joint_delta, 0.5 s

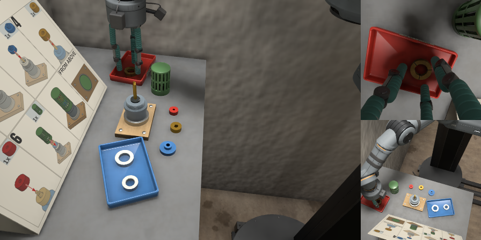R joints 32 -4 74 56 -15 58 -97, 619 -319 33, 0 0 -100, -80 61 0, 50. Torso joints 851. Base. Camera 438 353 485, 2 -71 -70, -99 -9 7

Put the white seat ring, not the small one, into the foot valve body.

R492492334591467590513500 B500500500
